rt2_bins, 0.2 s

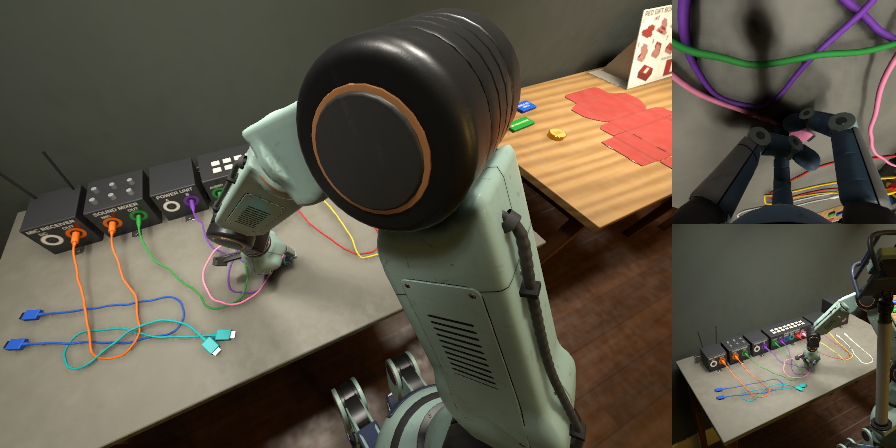R 408 181 0, 19 -15 -97, 76 -60 24, 14, tips 0 29 103, 8 3 133, -9 1 132. Base. Camera 49 180 589, 56 -25 -79, -41 -91 0

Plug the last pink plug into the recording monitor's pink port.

0 128 128 128 128 128 128 232 128 128 128 127 127 127 130 128 126 128 128 128
